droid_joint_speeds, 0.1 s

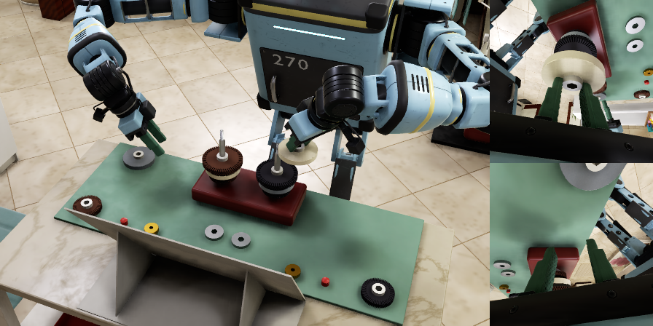R joints 108 71 -94 112 -65 76 -76, 396 -284 959, -19 46 -87, -93 -38 0, 40. L joints 116 35 -82 99 -58 84 -58, 434 69 1092, -28 -42 -86, 82 -57 0, 24. Torso joints 448. Camera 1331 299 1819, -71 -28 -65, -36 93 0

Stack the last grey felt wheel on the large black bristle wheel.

[-0.16, 0.39, -0.10, -0.14, -0.01, 0.01, -0.50, 0.63, 0.12, -0.67, -0.02, -0.41, 0.05, 0.00, 0.03, 1.00, -0.003]
